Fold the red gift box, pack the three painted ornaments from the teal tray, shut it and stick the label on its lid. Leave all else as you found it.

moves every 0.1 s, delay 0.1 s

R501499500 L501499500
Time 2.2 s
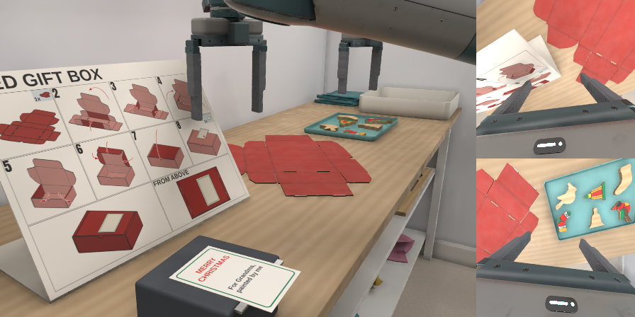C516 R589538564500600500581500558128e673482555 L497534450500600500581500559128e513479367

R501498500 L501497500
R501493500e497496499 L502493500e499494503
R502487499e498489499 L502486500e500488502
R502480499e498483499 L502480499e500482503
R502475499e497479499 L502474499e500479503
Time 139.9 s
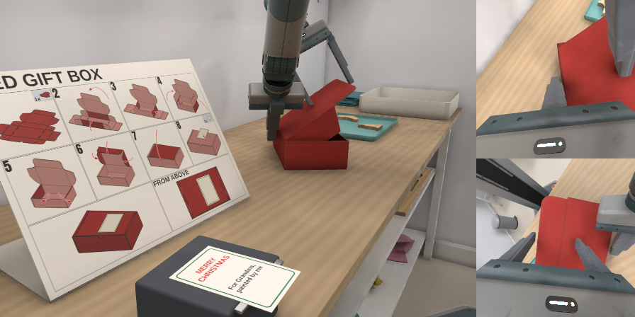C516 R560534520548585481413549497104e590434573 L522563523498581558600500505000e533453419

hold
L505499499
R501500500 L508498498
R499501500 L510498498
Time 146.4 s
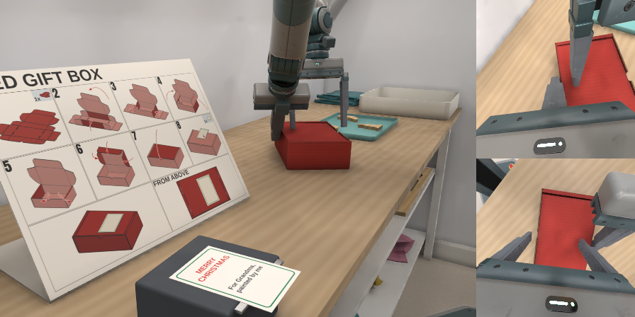C516 R554553520506598480400505496119e599440585 L524561520497581559600500505000e533454414

R504463506504524495480e500471506 L494464467
R505472508505532495500e501476506 L499462458500501502500
R505479509506535495488e499479502 L499465450500503504510
R504483510506535495500 L499475440499505507509
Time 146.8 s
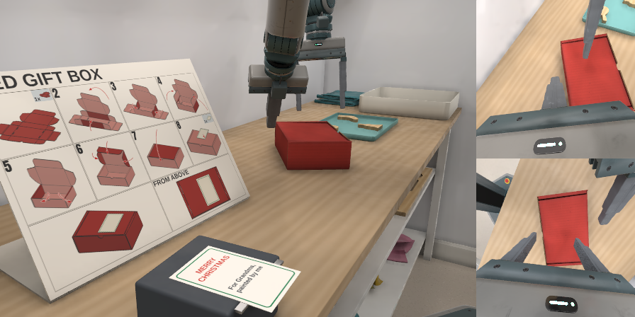C516 R555542522505598483405510530087e599429587 L521549507495581559600503505010e532445398

R503484510506535495488 L499484432499507510505
R504485510506536495500 L499492427499508512500
R504485509506534496500 L499494425499509513505
R504489506504524497500 L499494425499509513500
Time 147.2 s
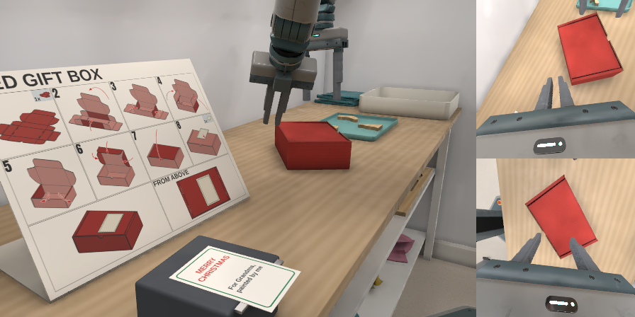C516 R555538525504599488424511564075e600425588 L520544485490580559599514497021e535441380

L499493425499509513506
L499494426499509513500
R501500501 L499494431499508513500
L500496452500506509500
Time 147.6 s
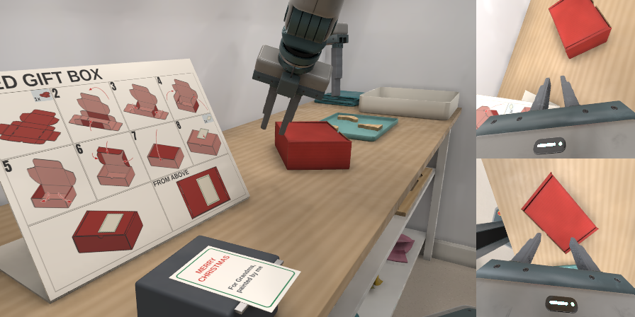C516 R556536527505599490435511575075e600422588 L519542458483579559594530486026e545436356

hold
L501499494
hold
hold
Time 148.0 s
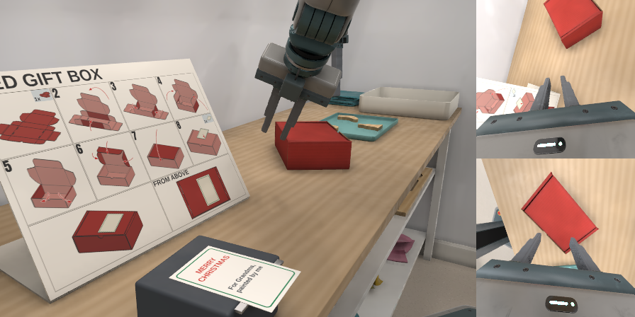C516 R556536527505599490435511575075e600423588 L519542449481578560592536483026e551433347

hold
hold
hold
hold
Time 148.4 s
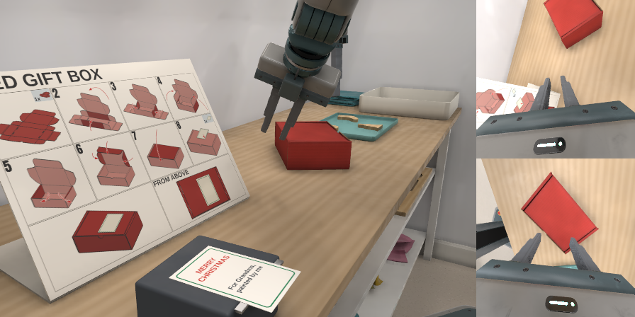C516 R556536527505599490435511575075e600422588 L519542449481578560592536483026e551433347

hold
L502499501 B496501504
B485502516
B469504532
B456505545
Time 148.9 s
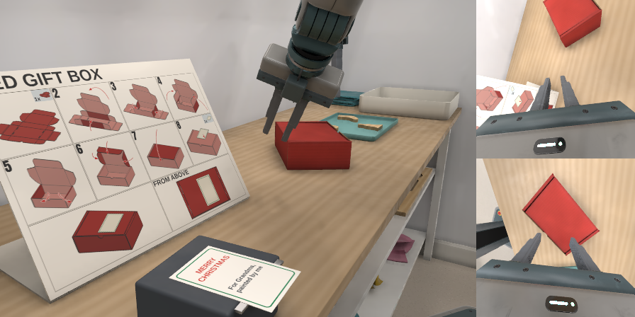C516 R556537524505599489434511574075e599422585 L520542445481578559592535484026e555433343

B449505552
B448505553
B453505548
B465504537
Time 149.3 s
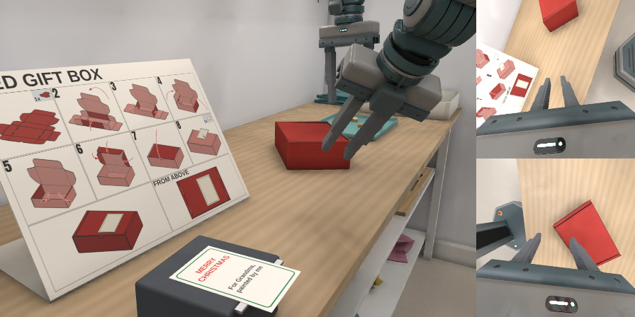C516 R568535493506599491423510563075e600422562 L545541410471577556593536499026e593433316

B481502522
hold
hold
hold
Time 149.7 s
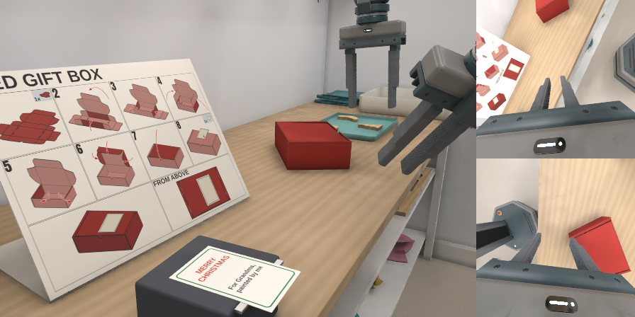C516 R574535481507599492419510557075e602423551 L557541396467577554593536506026e612433306

hold
hold
hold
hold
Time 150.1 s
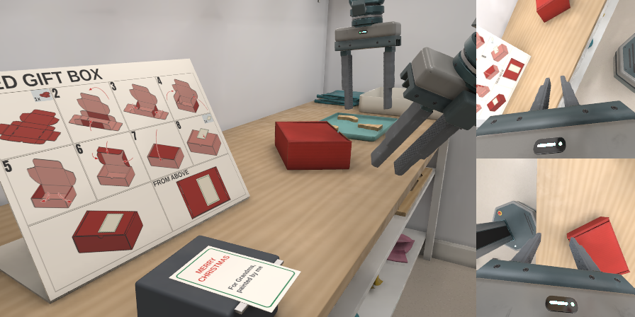C516 R574536481507599491419511557075e601422551 L556542397467578554593536506026e612433305

hold
hold
hold
hold
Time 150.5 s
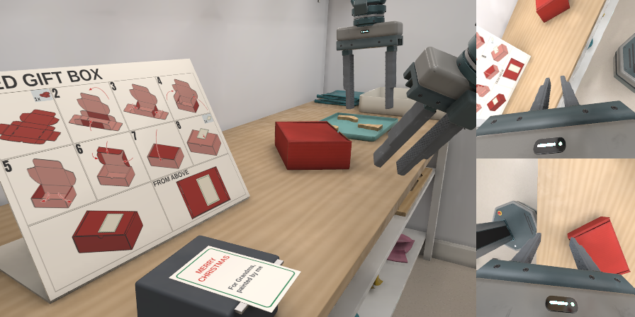C516 R573536481507599491419511557075e601423551 L556542397467578554593535505026e612433306

hold
R488499514501508500492 L488498478498503505508
R474499527503516499484 L476498456497507510516
R468499533504520498500 L470497446496508513500
